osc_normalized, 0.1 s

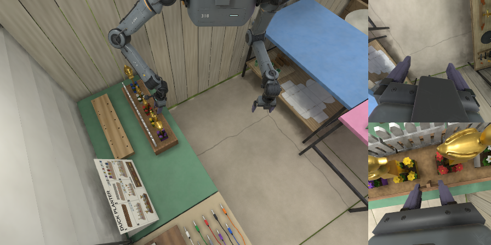R 277 -377 915, 17 -28 -95, -85 -53 1, 43. L 300 299 978, 0 0 -100, 0 -100 0, 94. Base. Camera 994 -73 2117, -46 -8 -89, -7 100 -6

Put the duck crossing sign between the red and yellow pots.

[0.000, 0.002, -0.032, 0.000, 0.000, 0.000, 0.29, 0.000, 0.000, 0.000, 0.000, 0.000, 0.000, -1.00, 0.000, 0.000, 0.000]
